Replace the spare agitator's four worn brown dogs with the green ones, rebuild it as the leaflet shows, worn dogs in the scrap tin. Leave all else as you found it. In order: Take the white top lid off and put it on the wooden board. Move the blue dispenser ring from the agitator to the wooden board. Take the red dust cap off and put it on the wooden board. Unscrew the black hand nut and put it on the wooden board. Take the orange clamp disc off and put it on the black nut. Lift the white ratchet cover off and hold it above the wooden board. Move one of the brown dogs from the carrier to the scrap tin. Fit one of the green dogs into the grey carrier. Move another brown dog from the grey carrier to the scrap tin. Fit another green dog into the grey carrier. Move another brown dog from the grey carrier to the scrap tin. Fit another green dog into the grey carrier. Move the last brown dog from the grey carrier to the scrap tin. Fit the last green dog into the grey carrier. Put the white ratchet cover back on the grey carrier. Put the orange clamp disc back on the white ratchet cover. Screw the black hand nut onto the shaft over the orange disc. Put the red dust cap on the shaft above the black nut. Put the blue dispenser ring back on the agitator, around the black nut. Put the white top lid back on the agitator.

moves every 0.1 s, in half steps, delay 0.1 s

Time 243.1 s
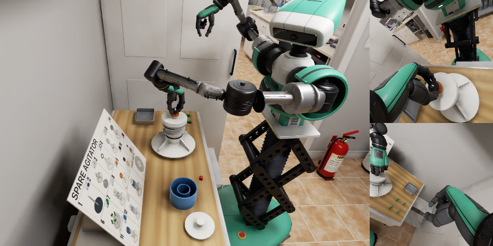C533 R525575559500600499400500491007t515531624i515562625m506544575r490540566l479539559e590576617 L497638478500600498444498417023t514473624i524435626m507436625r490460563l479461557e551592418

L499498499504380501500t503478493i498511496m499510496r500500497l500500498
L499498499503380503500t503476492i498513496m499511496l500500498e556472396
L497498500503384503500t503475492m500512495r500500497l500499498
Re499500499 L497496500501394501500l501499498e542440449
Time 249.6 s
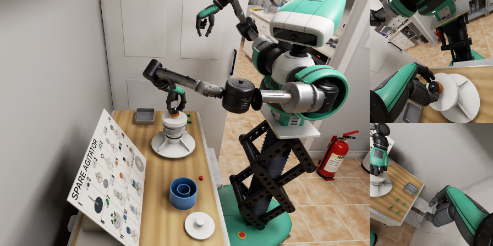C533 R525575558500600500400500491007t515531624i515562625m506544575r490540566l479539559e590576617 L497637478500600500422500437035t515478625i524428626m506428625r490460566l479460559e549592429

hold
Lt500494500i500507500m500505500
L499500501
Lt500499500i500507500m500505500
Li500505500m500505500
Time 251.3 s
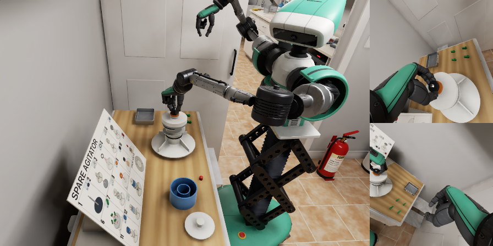C533 R525575558500600500400500491007t515531624i515562625m506544575r490540566l479539559e590576617 L497638478501600500566499425022t514474624i524436626m505437624r491460559l479460553e565578394

L499494504500410503500e498464517
L499494504499404501500r499499499l500499498e484484529
L497494506499392501500
L497494506500384503500
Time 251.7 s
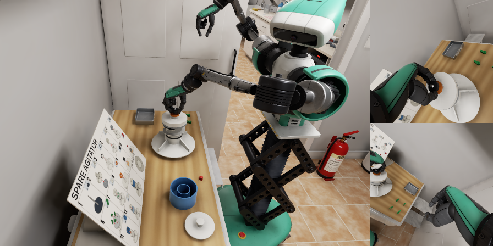C533 R525575558500600500400500491007t515531624i515562625m506544575r490540566l479539559e590576617 L497638477501600500598499482022t513474624i524436626m506437624r490458557l478458551e563573400

L499492507500380503500m500509497r500499499e459476591
L497494506499380501500e457486605
L497494506499378501500
L499494504497378500500t508474492m500510496e467502611
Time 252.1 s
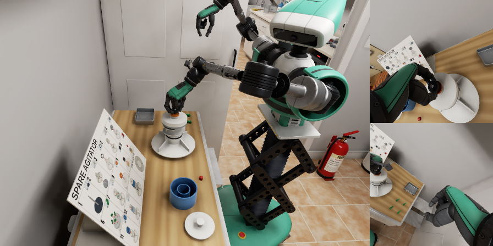C533 R525575558500600500400500491007t515531624i515562625m506544575r490540566l479539559e590576617 L497638477500600501580499560022t512473624i523436626m506436625r490458556l478458551e555571417

L499494504499378499500
L499494504499380499500e478522605
L499494504500380500500
L500496503500380500500
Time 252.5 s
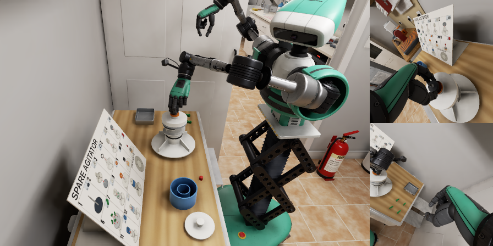C533 R525575558500600500400500491007t515531624i515562625m506544575r490540566l479539559e590576617 L497638477500600500510500600022t513473624i524435626m506436625r490458556l478458551e550575437

L500498500499378499500e497526593
Re503498500 L499496501499404499500e509500585
L497492503500448500500
hold
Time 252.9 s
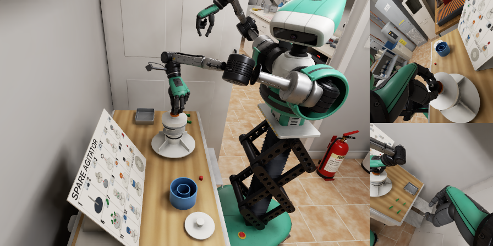C533 R525575559500600500400500491007t515531624i515562625m506544575r490540566l479539559e590575617 L497638478500600499448501586022t515472624i524434626m506436625r490458556l478458551e551578451

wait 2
Lt503481494i498513496m500507497
L499496501t501494499i500504499m500503499
Lt500501500i500499500m500499500
L500496500500508500500t500501500i500499500m500499500
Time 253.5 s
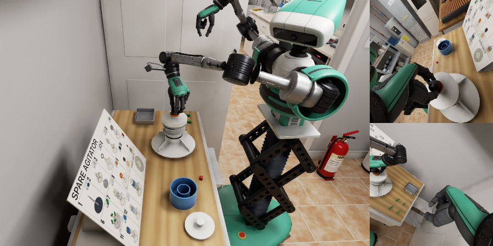C533 R525575558500600500400500491007t515531624i515562625m506544575r490540566l479539559e590575617 L497638478500600500448500585024t515474625i524433626m506435625r490458556l478458551e551578451

L500498500500546500500t500502500i500498500m500498500e496488466
L499498501500590500500t500502500i500498500m500498500e496484431
L499496501500614500500t500505500i500495500m500495500r500501501l500501501
L499496501500620500500t500504500i499496499m501495500r500503503e511454420
